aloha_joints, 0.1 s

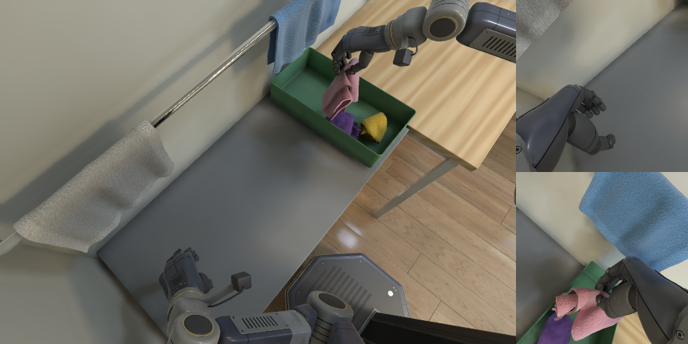R joints 82 88 -85 101 86 -51 9, 511 -344 222, 10 7 -99, 97 20 12, 4, tips 12 40 122, 21 59 125, 4 60 125, -12 55 122, -28 56 109. L joints -30 29 57 116 3 -105 -36, 451 236 124, -2 -10 -99, -98 18 0, 45, tips 15 -17 124, 21 -77 125, 4 -77 125, -12 -78 122, -28 -79 109. Torso joints 558. Camera 315 171 775, 28 -28 -92, -74 -67 -3
[-0.516, 0.499, 0.990, 2.023, 0.057, -1.839, -0.630, 0.47, 0.015, -0.017, 0.124, 0.021, -0.077, 0.125, 0.004, -0.077, 0.125, -0.012, -0.078, 0.122, -0.028, -0.079, 0.109, 1.429, 1.539, -1.486, 1.755, 1.497, -0.896, 0.154, 0.04, 0.012, 0.040, 0.122, 0.021, 0.059, 0.125, 0.004, 0.060, 0.125, -0.012, 0.055, 0.122, -0.028, 0.056, 0.109, 0.558]

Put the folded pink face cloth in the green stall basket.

[-0.517, 0.495, 0.993, 2.022, 0.059, -1.836, -0.630, 0.47, 0.015, -0.016, 0.124, 0.021, -0.076, 0.125, 0.004, -0.078, 0.125, -0.012, -0.078, 0.122, -0.027, -0.080, 0.110, 1.444, 1.531, -1.501, 1.719, 1.438, -0.873, 0.213, 0.00, 0.016, 0.051, 0.118, 0.020, 0.050, 0.122, 0.004, 0.055, 0.124, -0.012, 0.054, 0.122, -0.028, 0.056, 0.109, 0.559]
